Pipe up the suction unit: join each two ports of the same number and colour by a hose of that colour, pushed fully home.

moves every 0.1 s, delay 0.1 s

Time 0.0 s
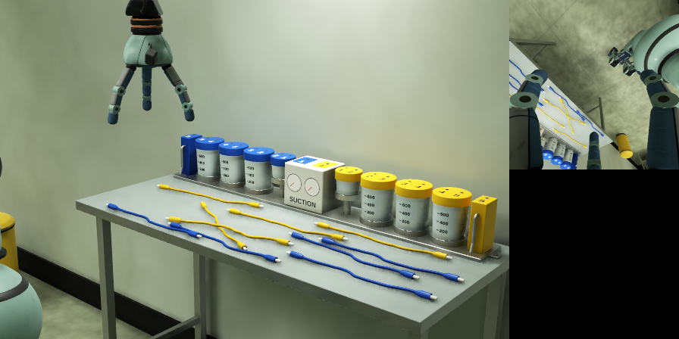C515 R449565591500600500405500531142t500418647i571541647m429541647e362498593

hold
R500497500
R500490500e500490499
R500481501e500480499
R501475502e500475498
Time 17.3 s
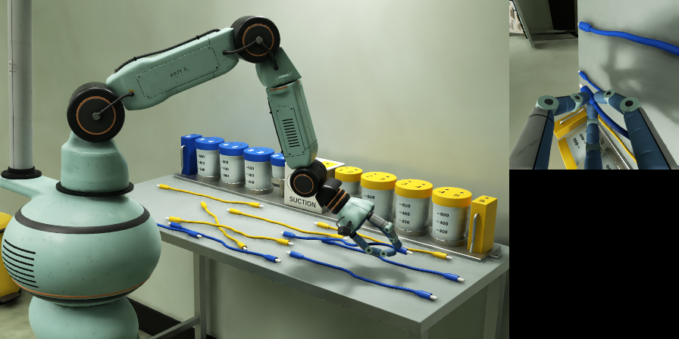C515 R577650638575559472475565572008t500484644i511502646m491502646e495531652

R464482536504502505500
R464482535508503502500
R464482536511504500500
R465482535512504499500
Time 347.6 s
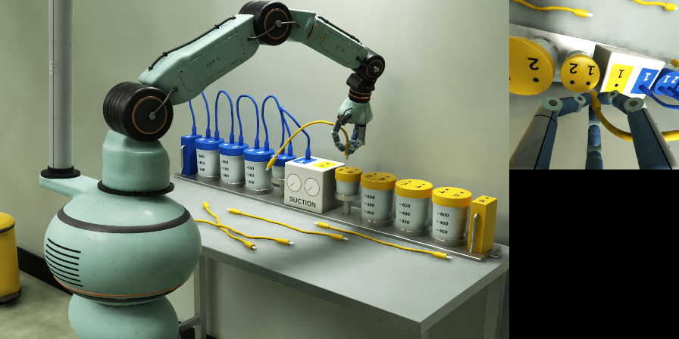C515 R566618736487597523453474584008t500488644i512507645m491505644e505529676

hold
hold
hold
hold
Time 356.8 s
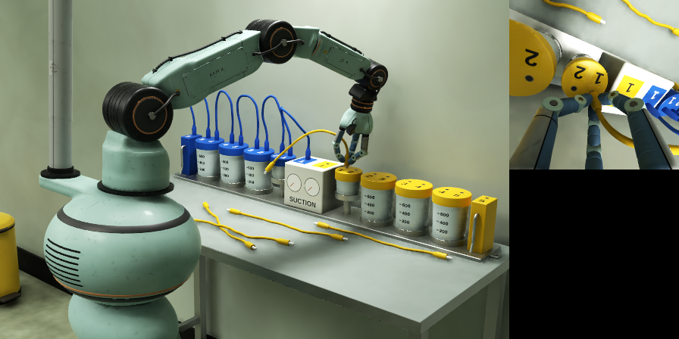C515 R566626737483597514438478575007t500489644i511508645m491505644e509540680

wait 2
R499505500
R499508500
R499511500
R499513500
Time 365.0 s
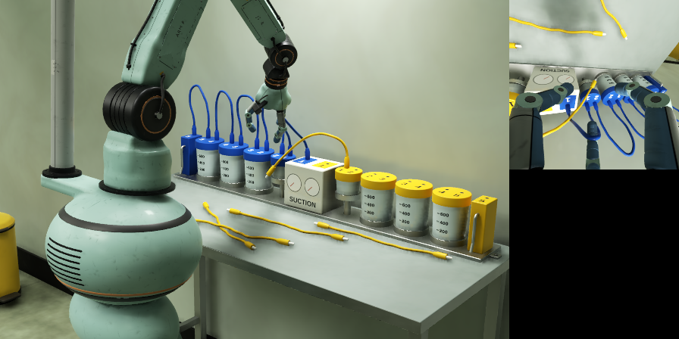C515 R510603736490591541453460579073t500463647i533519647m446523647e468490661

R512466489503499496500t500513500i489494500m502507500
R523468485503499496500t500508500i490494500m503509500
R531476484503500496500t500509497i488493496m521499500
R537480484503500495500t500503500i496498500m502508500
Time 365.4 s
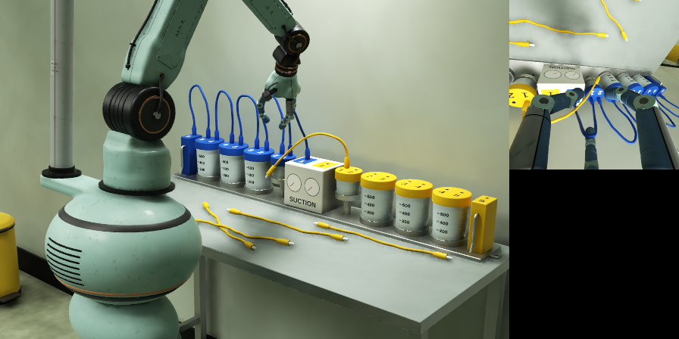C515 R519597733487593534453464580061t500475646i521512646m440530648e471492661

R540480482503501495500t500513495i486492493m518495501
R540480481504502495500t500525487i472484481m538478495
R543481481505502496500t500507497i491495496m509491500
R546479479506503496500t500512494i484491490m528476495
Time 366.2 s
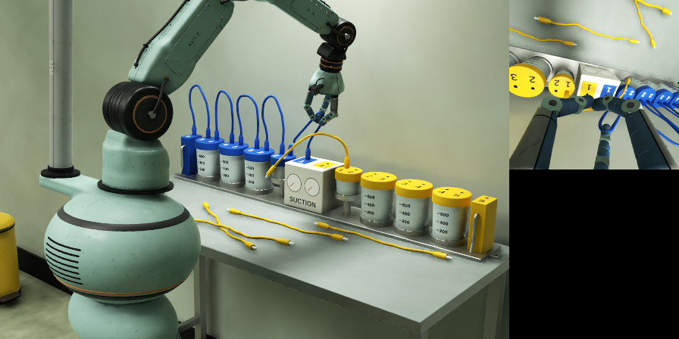C515 R542600728486598513444482581033t500491641i501503638m459546649e487504669

Rt500479505i524511508m504481499
Rt500481503i521512504m524474499
Rm529469498
Rm528466495
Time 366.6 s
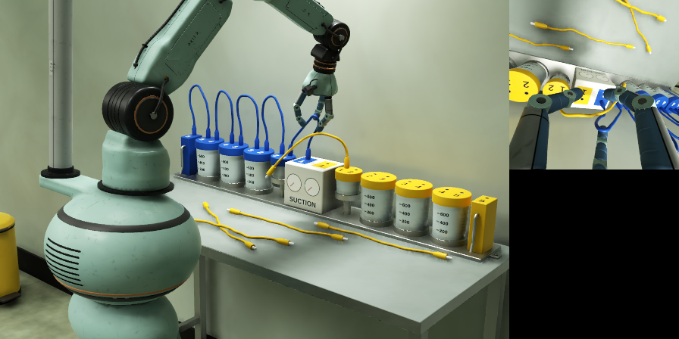C515 R540599728485598516446478581067t500468647i526515646m457544648e486502668

Rm526465492
Rm526462490
Ri501500500m526460487
Rm526459486
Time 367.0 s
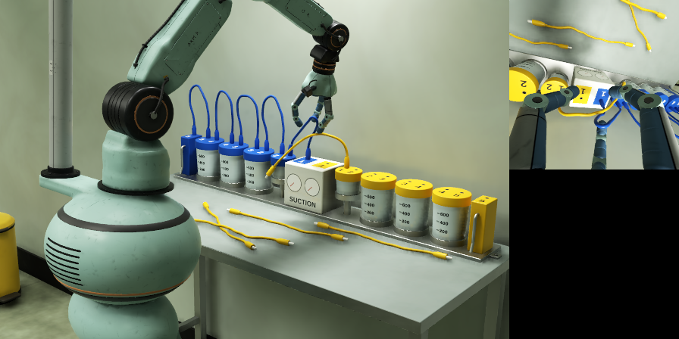C515 R539599728485597517446478581064t500466647i529517646m463537649e485502668

Rm524458485
Rm524457484
Rm524455483
Rm524454482
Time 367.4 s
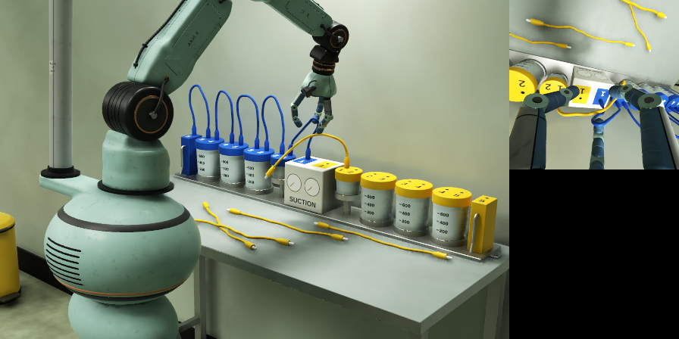C515 R539599729485597517446477581061t500466647i529517646m463530649e486503668

Rm525455480
Rm525455480
Rm526456479
Rm526455478
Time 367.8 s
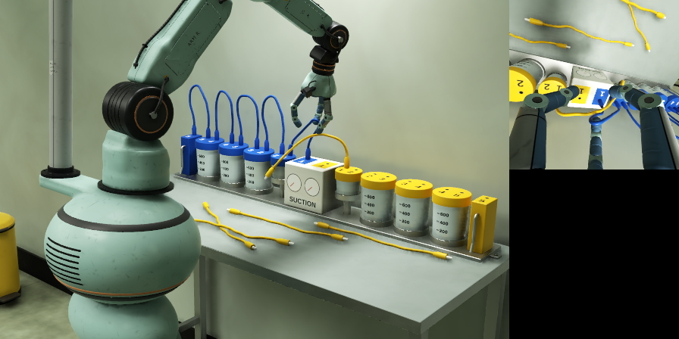C515 R539600729485597517445477581059t500466647i529517646m463526650e486503668

Rm526455478
Rm526454477
hold
Rm510471491
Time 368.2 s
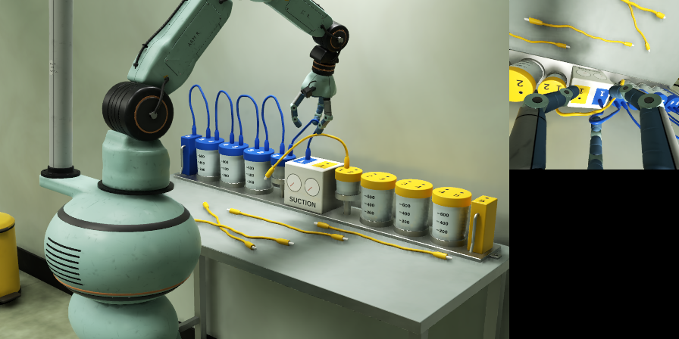C515 R539600729484597517446477581058t500466647i529517646m465525650e486503668

Rm473511498
Rm472512497
Rm473509494
Rm479501494
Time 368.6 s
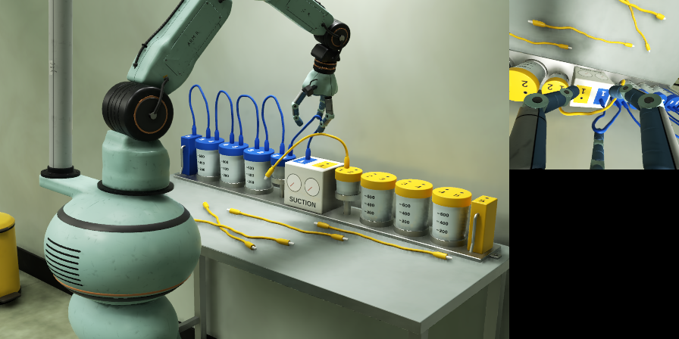C515 R541597726486597519446477581080t500466647i529517646m436542647e486502667

hold
Rm489505496
hold
Rm498501499
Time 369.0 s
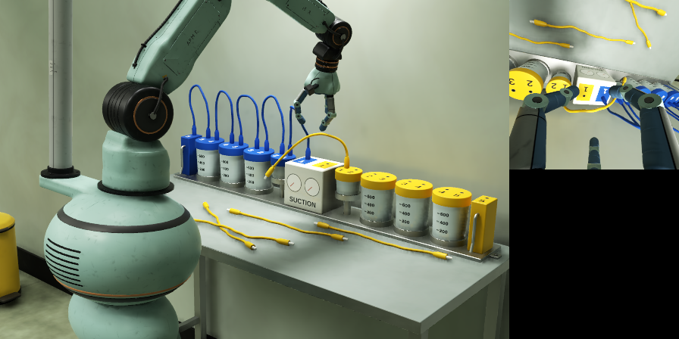C515 R541597726486597521448475581091t500466647i529517646m419547641e485501666

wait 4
R500499501
hold
hold
hold
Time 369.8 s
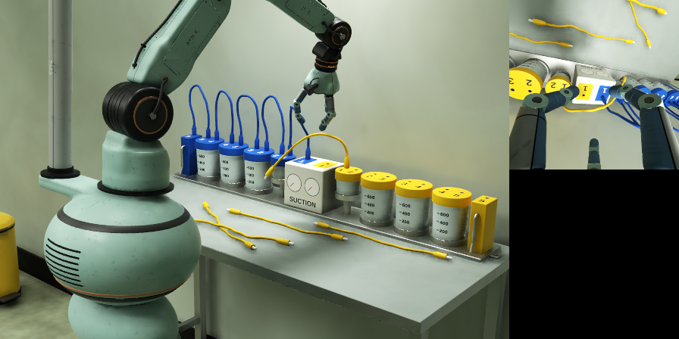C515 R541596726486597521448475581091t500466647i529517646m419547641e485501666

R502506507499500500500
R503513514497501500500
R504520518496501499500
R504525518496501499500
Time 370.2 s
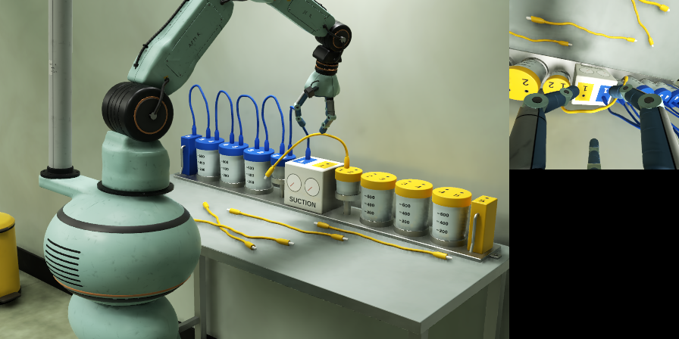C515 R542602731487598518448478583091t500466647i529517646m419547641e488505671

R503529515497501499500
R503529511497501499500
R502524508
R501517506499500500500
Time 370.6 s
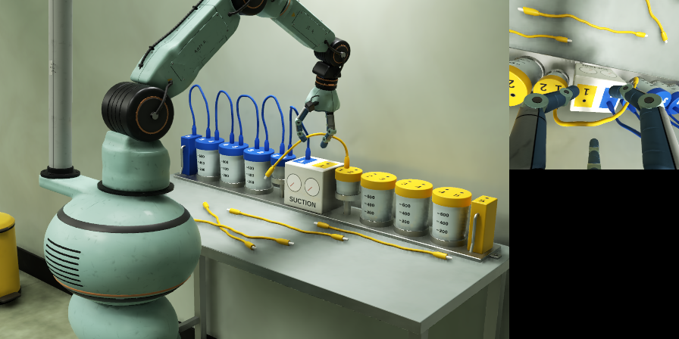C515 R543614736488598514449482584091t500466647i529517646m419547641e492513677

R500509503499500500500
hold
hold
hold
hold
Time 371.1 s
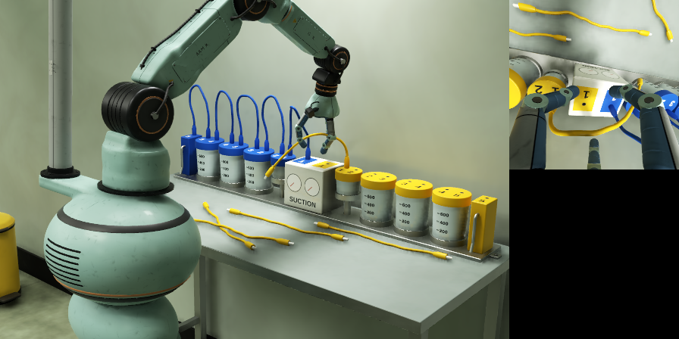C515 R543616737488598513449483584091t500466647i529517646m419547641e492515678

Rt500520500i495497500m513493505
Rt500519501m515491507
Rt500520499m526485509
Rt500510499m526485507
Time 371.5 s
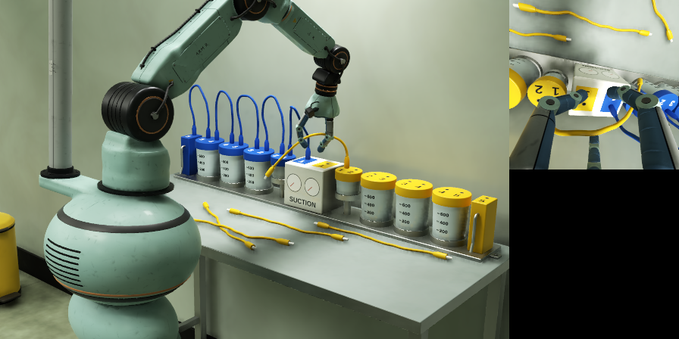C515 R543616737488598513449483584064t500485648i525514646m434538648e492515678

Rm527485504
Rm527485501
Rm525486498
Rm522487497
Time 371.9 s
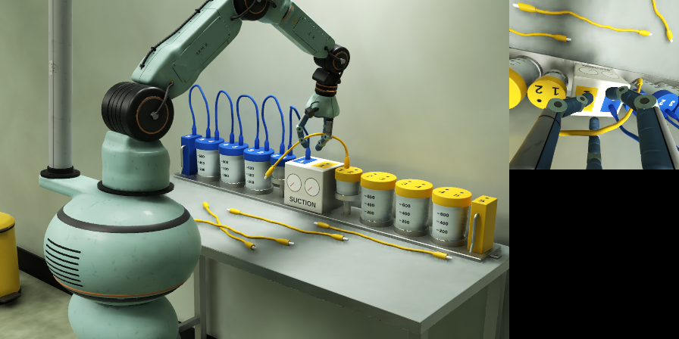C515 R543616737488598513449483584035t500490647i524514646m467519652e492515678

Rm520488497
Rm518489496
hold
hold
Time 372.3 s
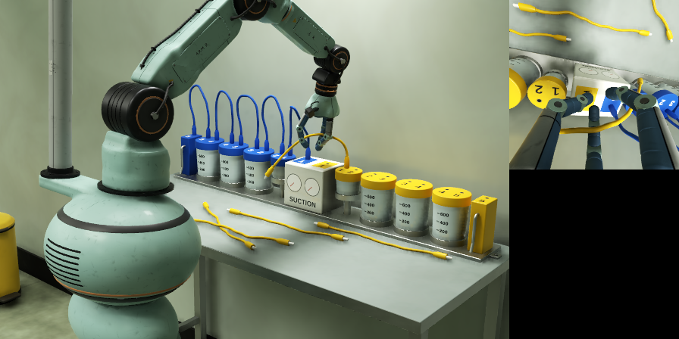C515 R543616737488598513449483584018t500490647i524514646m488506648e492515678

hold
hold
hold
hold
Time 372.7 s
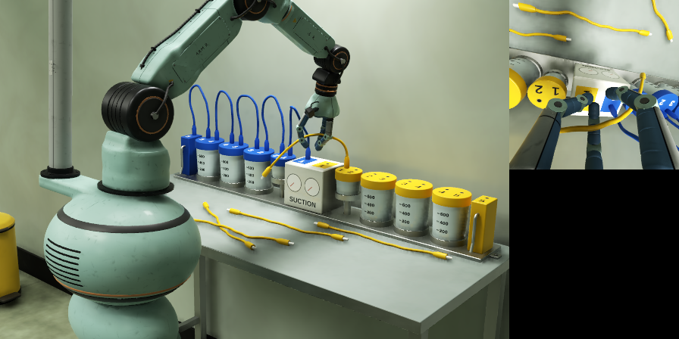C515 R543616737488598513449483584016t500490647i524514646m491505647e492515678

hold
hold
hold
hold
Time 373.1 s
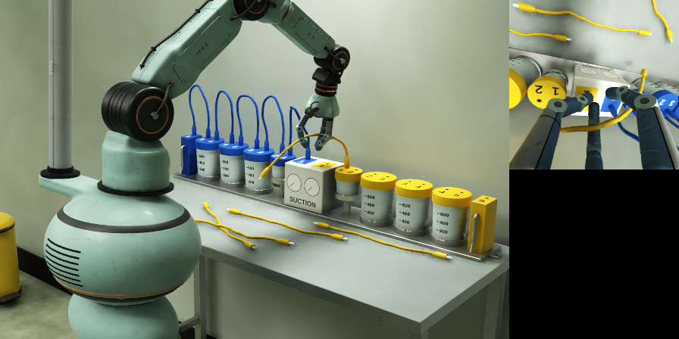C515 R543616737488598513449483584016t500490647i524514646m491505647e492515678

hold
hold
hold
hold
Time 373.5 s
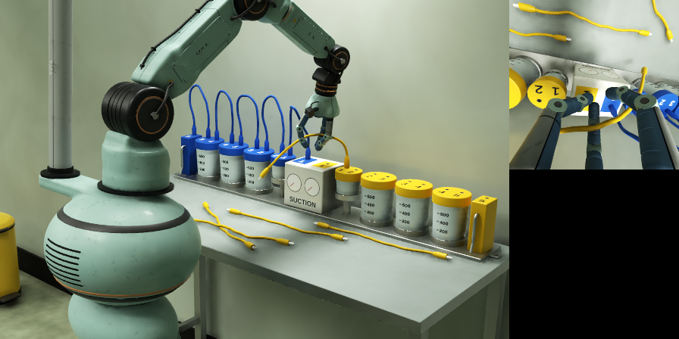C515 R543616737488598513449483584016t500490647i524514646m491505647e492515678

hold
hold
hold
hold
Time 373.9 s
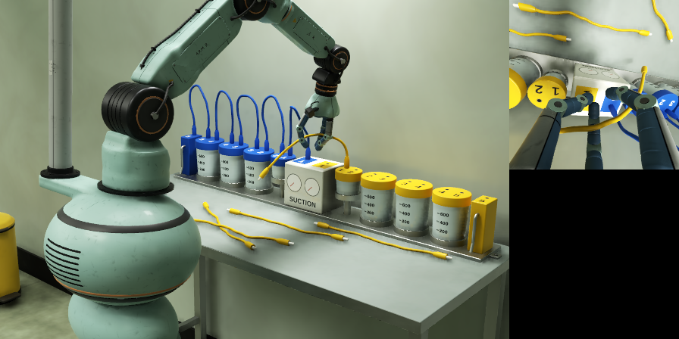C515 R543616737488598513449483584016t500490647i524514646m491505647e492515678

hold
R493499500499500500500
R486498500498501500500
R480498500497501500500
R476500501496500500500
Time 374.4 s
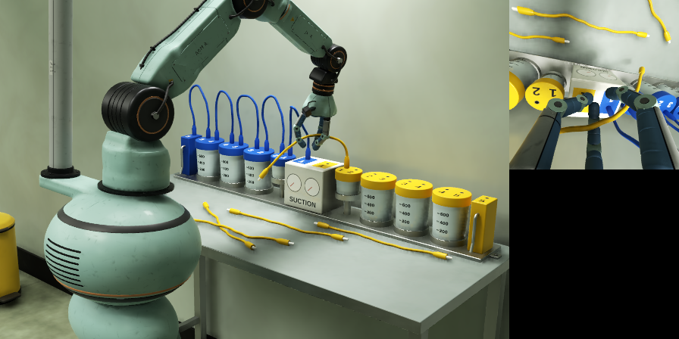C515 R539615737488599511450484585016t500490647i524514646m491505647e489512678

R476504501496500501500
R476507500496501502500
R477509500497501502500
R478511501498500502500
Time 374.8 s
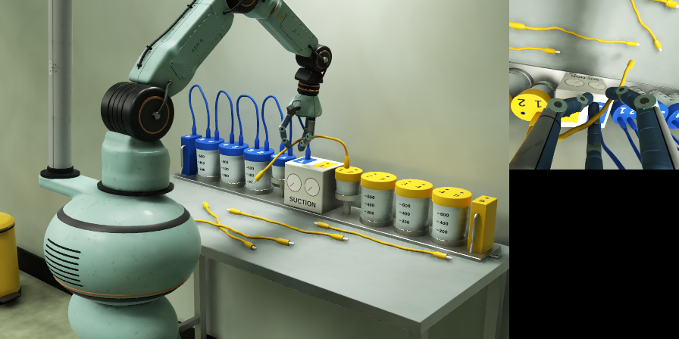C515 R529617737486599505451489586016t500490647i524514646m491505647e485510680

R479513500498500502500
R480514500498500502500
R481516500498500501500
R482517500
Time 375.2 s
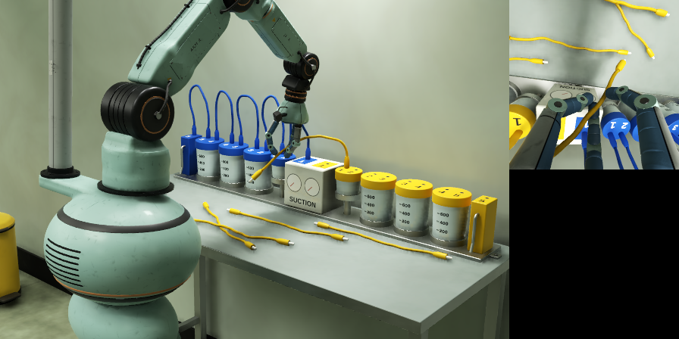C515 R520623737484599503451490587016t500490647i524514646m491505647e483511683

R486514501499500500500
R491510500
R495505500
hold
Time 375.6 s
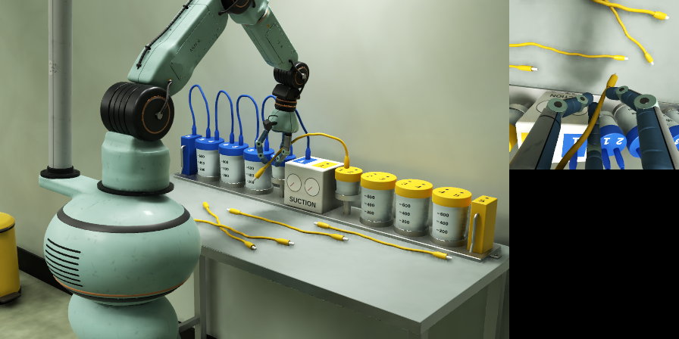C515 R514629737484599501451491587016t500490647i524514646m491505647e482512684

R500500500
hold
hold
hold
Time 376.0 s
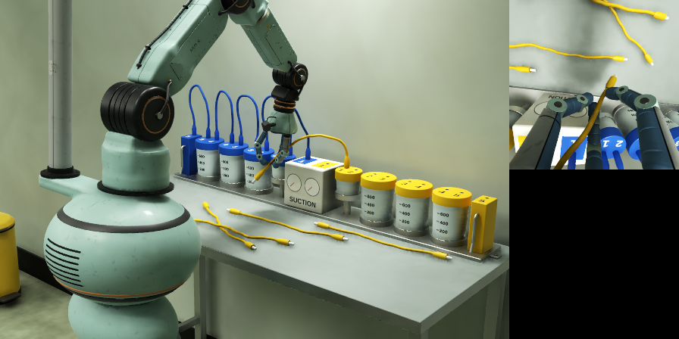C515 R514629737484599501451491587016t500490647i524514646m491505647e482512684

hold
hold
R500500499
hold
hold
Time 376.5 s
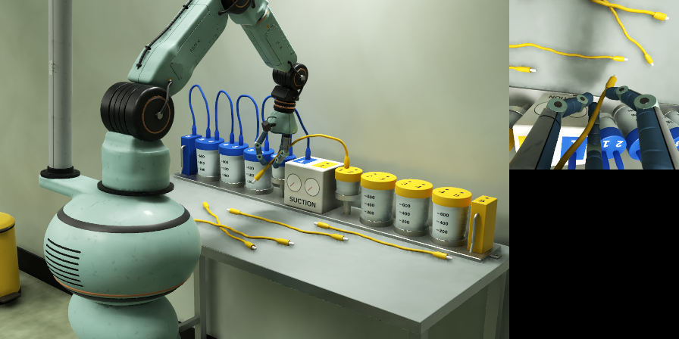C515 R514629737484599501451491587016t500490647i524514646m491505647e482512684

hold
hold
R497502500504499500500
R494503501508496500500
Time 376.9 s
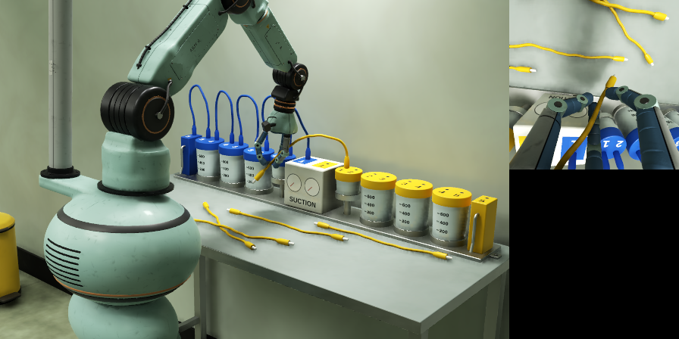C515 R514629737484599503451489586016t500490647i524514646m491505647e482511684

R492504501511494500500
R491505501514494500500
R491506500515494500500
R492506500514493500500
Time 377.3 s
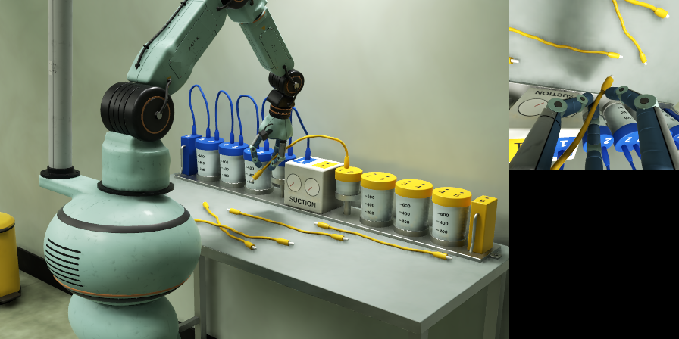C515 R510631738483596521443473578016t500490647i524514646m491505647e481508680

R493504500511494500500
R495503500508496500500
hold
hold
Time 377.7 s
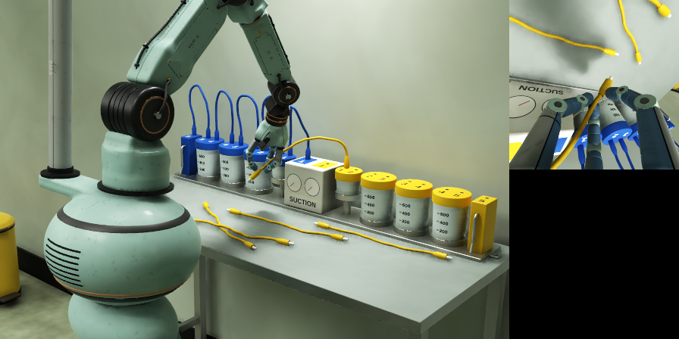C515 R508633739482593531438465570016t500490647i524514646m491505647e482507679

hold
hold
hold
R499502501499499501500
R497503501498497503500
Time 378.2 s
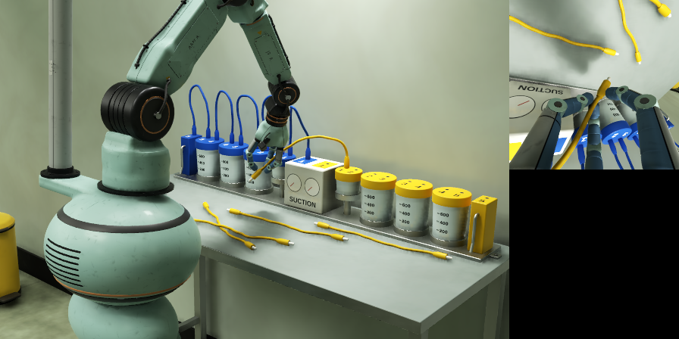C515 R508633739481593531438465570016t500490647i524514646m491505647e482507679

R496504501497496504500
R496504502496496504500
R496505502495496504500
R496505502496496504500
